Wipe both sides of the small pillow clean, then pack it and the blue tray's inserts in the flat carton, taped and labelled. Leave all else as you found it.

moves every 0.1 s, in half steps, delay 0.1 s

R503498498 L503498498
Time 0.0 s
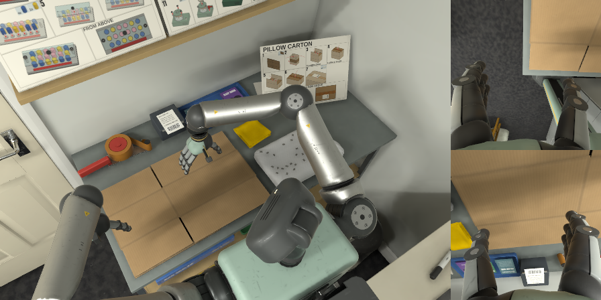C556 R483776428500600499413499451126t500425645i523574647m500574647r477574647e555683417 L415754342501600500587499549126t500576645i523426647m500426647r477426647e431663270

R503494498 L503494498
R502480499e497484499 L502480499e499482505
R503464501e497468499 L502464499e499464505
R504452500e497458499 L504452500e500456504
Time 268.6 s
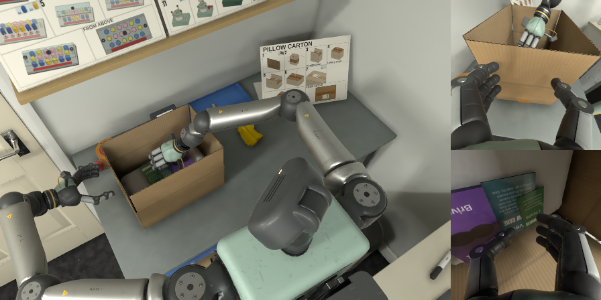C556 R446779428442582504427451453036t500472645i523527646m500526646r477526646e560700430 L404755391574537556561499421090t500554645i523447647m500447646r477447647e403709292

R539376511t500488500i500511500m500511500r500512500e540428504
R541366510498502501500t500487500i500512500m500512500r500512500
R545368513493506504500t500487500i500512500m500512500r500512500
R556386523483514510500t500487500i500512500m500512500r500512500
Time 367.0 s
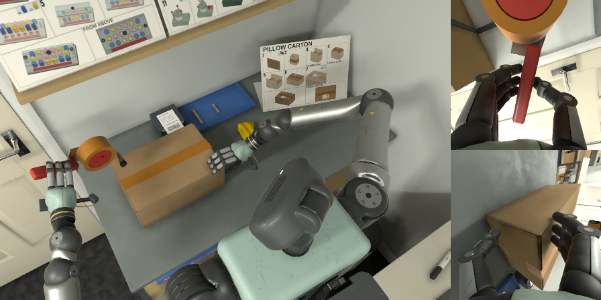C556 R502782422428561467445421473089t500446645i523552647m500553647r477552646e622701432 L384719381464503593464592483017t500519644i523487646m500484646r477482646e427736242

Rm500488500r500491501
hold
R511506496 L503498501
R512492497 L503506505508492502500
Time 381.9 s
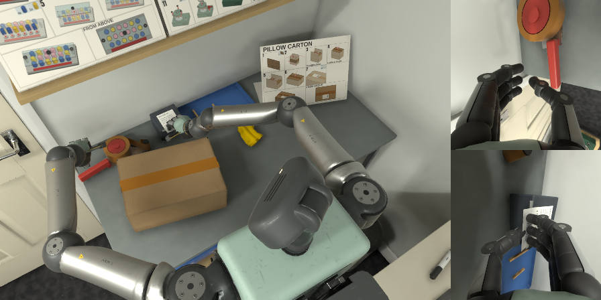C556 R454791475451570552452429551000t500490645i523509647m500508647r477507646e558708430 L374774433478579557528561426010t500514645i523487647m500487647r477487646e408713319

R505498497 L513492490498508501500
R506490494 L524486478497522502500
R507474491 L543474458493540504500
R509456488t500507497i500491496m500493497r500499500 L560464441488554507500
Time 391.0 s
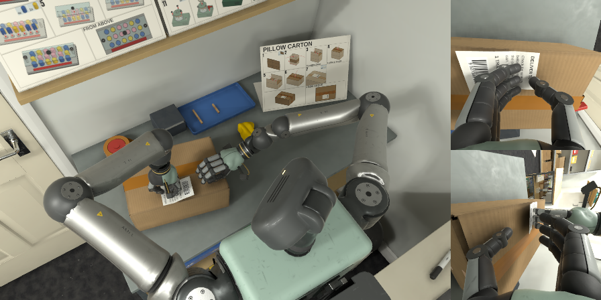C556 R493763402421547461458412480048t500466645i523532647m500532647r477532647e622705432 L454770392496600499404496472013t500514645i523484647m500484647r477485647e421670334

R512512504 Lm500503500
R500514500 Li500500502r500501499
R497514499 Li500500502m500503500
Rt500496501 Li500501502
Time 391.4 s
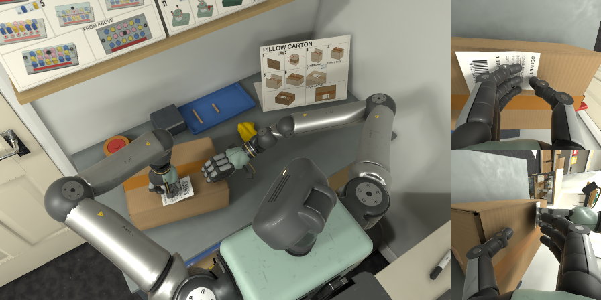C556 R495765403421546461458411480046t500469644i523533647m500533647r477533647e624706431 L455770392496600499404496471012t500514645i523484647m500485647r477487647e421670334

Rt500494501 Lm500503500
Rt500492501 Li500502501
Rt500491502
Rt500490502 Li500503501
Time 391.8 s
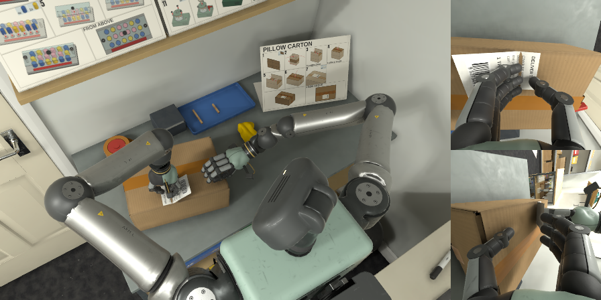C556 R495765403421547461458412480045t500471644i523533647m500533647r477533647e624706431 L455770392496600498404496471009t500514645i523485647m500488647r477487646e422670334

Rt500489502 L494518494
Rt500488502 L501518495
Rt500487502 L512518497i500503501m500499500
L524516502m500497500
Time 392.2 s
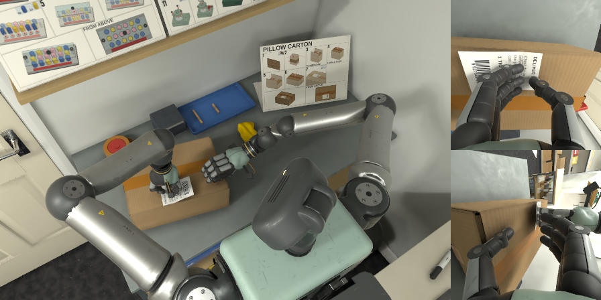C556 R495765403421547461458412480045t500470644i523533647m500533647r477533647e624706431 L456770392495600498404495471006t500514645i523489646m500491646r477487646e422670335

Rt500486501 L533514504m500495501r500499501
Rt500485501 L541514506t500499500i500494503m500494502e521500532
Rt500484501 L544514507i500492503m500494502r500497502
L545512508i500490503m500493502
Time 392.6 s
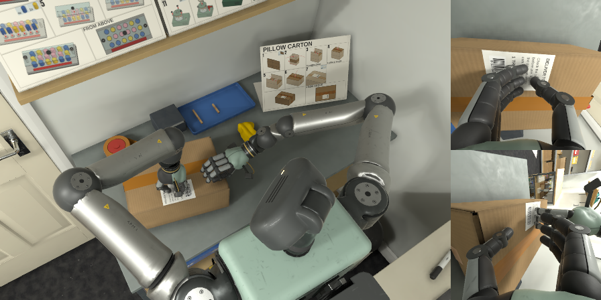C556 R494764403421547461458412479047t500468644i523533647m500533647r477533647e624705431 L463770394493600498405493471009t500516645i523494645m500490645r477490645e427669341

Rt500484501 L545512508t500497499i500489503m500493502r500496502
L542512508i500488503m500493502r500495502
Rt500483501 L542512508i500488503
Rt500483501 L536510506t500497500i500487504m500493503r500494503
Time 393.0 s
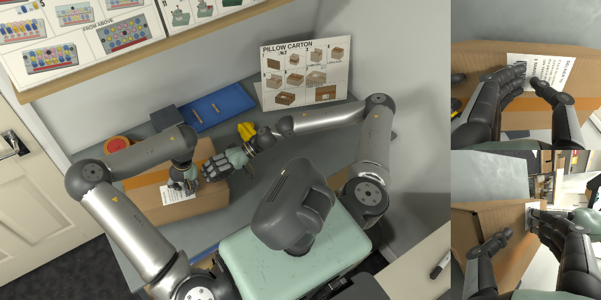C556 R494764403421547461458412479047t500468644i523533647m500533647r477533647e624705431 L470770396493600498404493471009t500515645i523491645m500489645r477490645e430669345

Rt500482501 L516510500t500498500i500487504m500492503r500493503
L491510493t500499500i500487504r500492503
Rt500481501r500501500 L468510486m500492503r500491503
R500512500 L449512481t500501500i500489504m500493503r500492503e474504471
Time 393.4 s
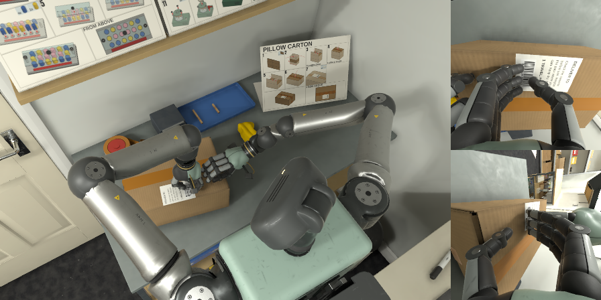C556 R494764403421546461458411480048t500467644i523533647m500533647r477532647e624706431 L472770396494600499404494472011t500513645i523486646m500485647r477487647e431669347

Rt500481501 L437516477m500498502e472504468
Rt500480501 L435518476i500502502m500502500r500499500e472506468
L432520475t500501500i500510500m500506498r500504498
Rt500480501 L432520475i500515499r500505498
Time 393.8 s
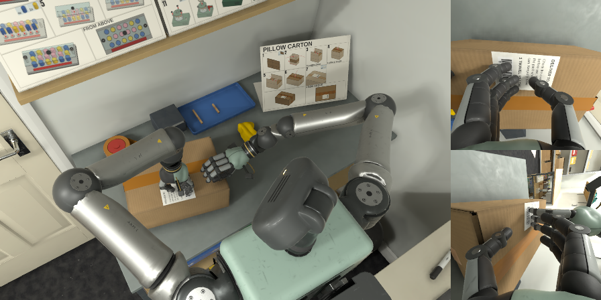C556 R494764403420546461459411480048t500467645i523533647m500533647r477533647e624706431 L460769392497600499404497471014t500514645i523464650m500483648r477482648e423669336

R500512500 L433518477i500524497m500504498r500505498
R503508501 L437510480500500507500i500528496
R508496502 L448492482500500504500i500528495
R517482506 L458466488502500499500i500522495
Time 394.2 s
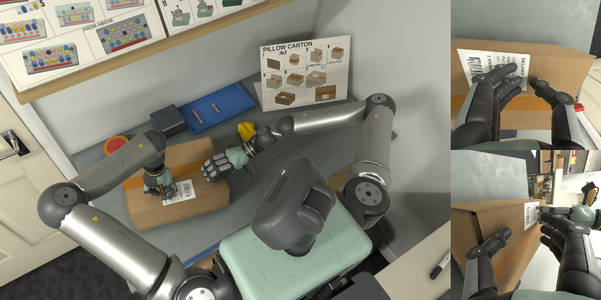C556 R494764403421546460459411480050t500465645i523533647m500533647r477533647e624706431 L449769389497600498404497471011t500515645i523483648m500486646r477486647e419670330

R532464507 L469440491506500490500i500504498
R547450509t500490500 L468428489510500478500i500496501e477488426
R565442515t500506500 L458418483513500464500i500492502
R581444522t500514500 L447412481515500451500
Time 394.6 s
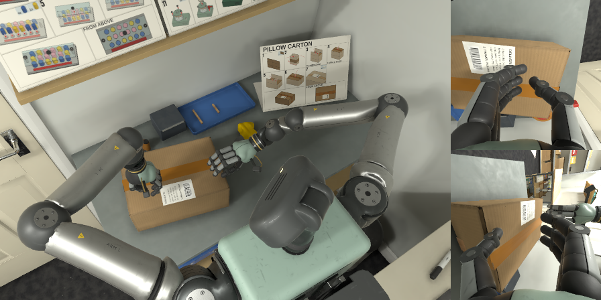C556 R502755406421547461458412480066t500449646i523533647m500533647r477533647e632702428 L441756387510599503405511471011t500515645i523491646m500486646r477487647e415668317

R590448526t500515499 L445420482514502450500
R596448529 L451432485515500454500
R588454527t500506499 L469452491509500469500
R577460524 L483470494505500481500
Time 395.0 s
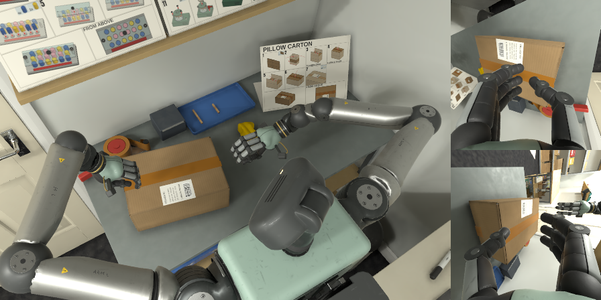C556 R524742412420547461458412480052t500464645i523533647m500533647r477533647e654700412 L430739384545588515416548475011t500515645i523487647m500486646r477487647e409673298

R556472516499500498500 L495486499502500492500
R534482510 L499498498501500497500
R515492502
hold
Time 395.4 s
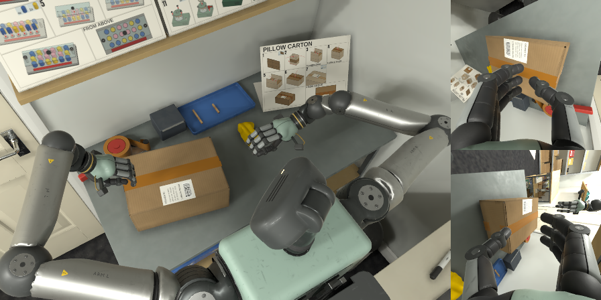C556 R532738415421547461457412480050t500465645i523533647m500533647r477533647e660701406 L430737384549586516418551475011t500515645i523487647m500486646r477487647e409673297

hold
hold
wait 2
R499500498 L501500497
L501502497
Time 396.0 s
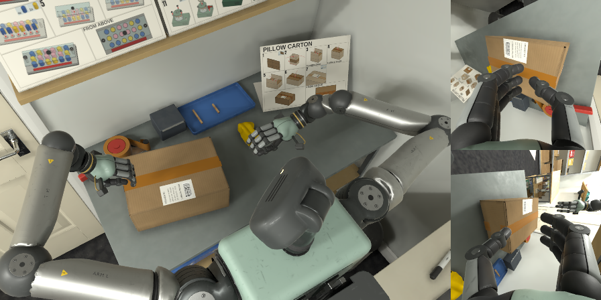C556 R532738415421547461457412480050t500465645i523533647m500533647r477533647e659701406 L430737384549586515418551475011t500515645i523487647m500486646r477487647e409673297

hold
hold
hold
L501498495t500504500i500496500m500497500r500496500
L499498491t500507500i500492500m500493500r500493500
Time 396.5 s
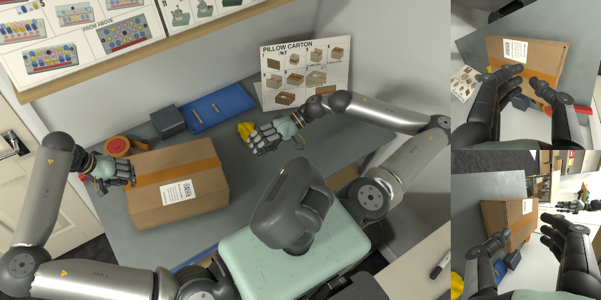C556 R532738415421547461457412480050t500465645i523533647m500533647r477533647e659701406 L430737384549586515418551475011t500515645i523487647m500486646r477487647e409673297

L496500489t500510500i500489500m500490500r500490500
L494500485t500512500i500488500m500488500r500489500
L491498482t500513500i500488500m500488500r500488500
L491498482t500513500i500488500m500488500r500488500
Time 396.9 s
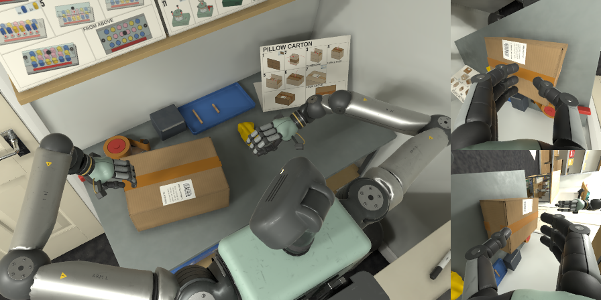C556 R532738415421547461457412480050t500465645i523533647m500533647r477533647e659701406 L429737382549586515418551475028t500523645i523478647m500478646r477478647e408674295

L493498481t500513500i500488500m500488500r500488500e502494492
L493498481r500491500
L491498482
L491500482
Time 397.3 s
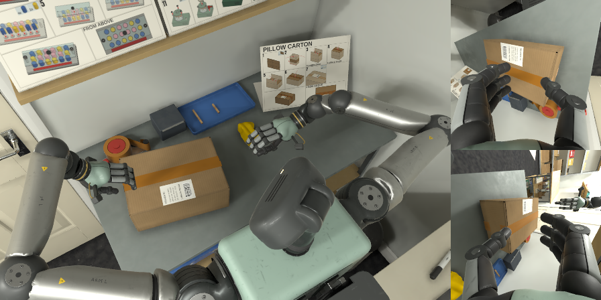C556 R532738415421547461457412480050t500465645i523533647m500533647r477533647e659701406 L427737378549586516418551475055t500536645i523464647m500464646r477465647e408674292

L491500482
L493500481
L493498481
L493498481e503492493
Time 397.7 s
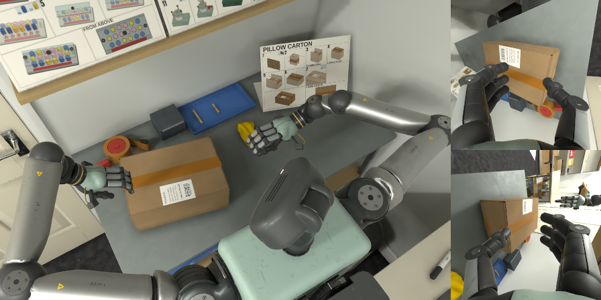C556 R532738415421547461457412480050t500465645i523533647m500533647r477533647e659701406 L425737375549586516418551475059t500539645i523463647m500463646r477462647e408675289

L492498484e504488495
L495498487497500499500e503490498
L497498490e503494501
L499500494500500500500e502496499
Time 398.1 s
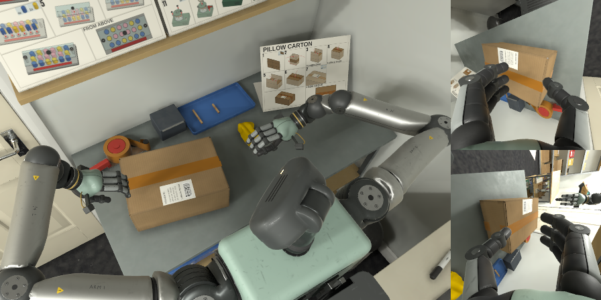C556 R532738415421547461457412480050t500465645i523533647m500533647r477533647e659701406 L423737371549586515418552475059t500539645i523463647m500463646r477462647e409673287

R501498497 L500498496e500498500
hold
hold
hold
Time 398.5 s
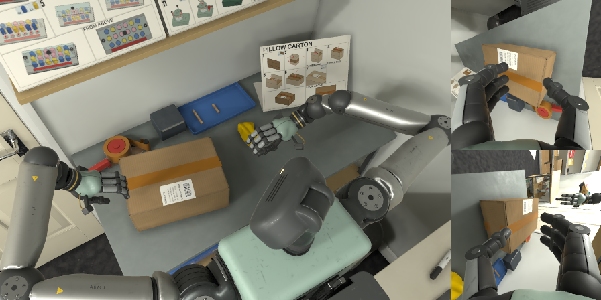C556 R532738415421547461457412480050t500465645i523533647m500533647r477533647e659701406 L423737371549586515418552475059t500539645i523463647m500463646r477462647e409673287

hold
hold
hold
hold
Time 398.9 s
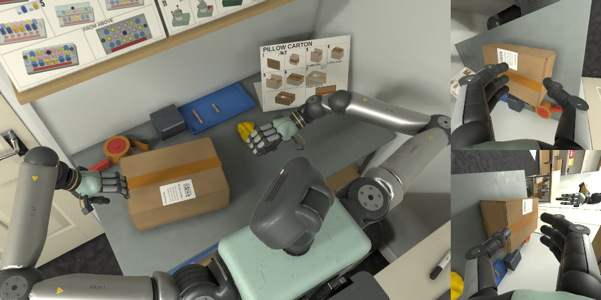C556 R532738415421547461457412480050t500465645i523533647m500533647r477533647e659701406 L423737371549586515418552475059t500539645i523463647m500463646r477462647e409673287

hold
hold
hold
hold
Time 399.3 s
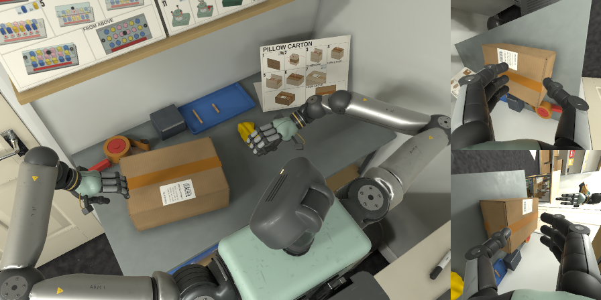C556 R532738415421547461457412480050t500465645i523533647m500533647r477533647e659701406 L423737371549586515418552475059t500539645i523463647m500463646r477462647e409673287

done
